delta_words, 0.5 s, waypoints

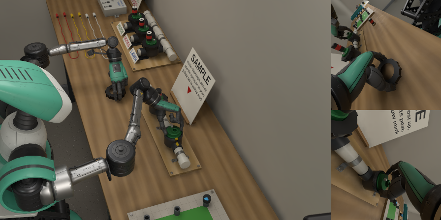R 68 1224 1177, 20 82 -53, 94 -1 34, 33, tips 14 14 124, 15 78 125, 6 45 63, -10 43 56, -22 41 51. L -189 1302 1490, 0 100 0, -27 0 96, 87, tips 15 2 124, 24 -99 125, 6 -99 125, -10 -41 66, -21 -39 60. Base. Camera 1317, 2 69 72, 100 -3 0

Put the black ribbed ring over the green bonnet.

R left 1 up 46 near 9 ccw 3 open 24t501484500i500517500m500499510r500498508l501498506 L up 6 near 1 close 18t501473500i499512502m500512500r500500497l501500496 B500500500
